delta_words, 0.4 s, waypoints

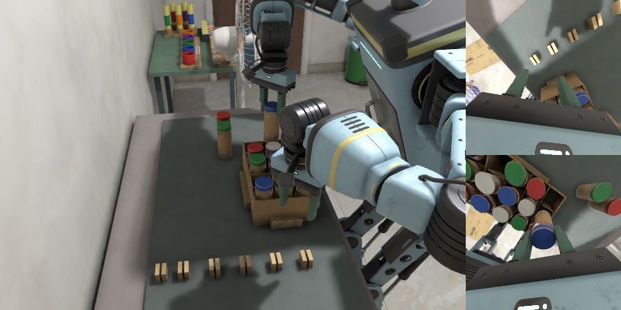R 92 536 967, -1 100 0, -77 -1 64, 43. L 117 570 609, 0 100 0, -77 0 63, 58. Base. Camera 752, -2 58 81, 100 3 0

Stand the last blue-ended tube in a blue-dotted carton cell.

R left 2 down 49 away 1 close 5 L down 1 B500500500
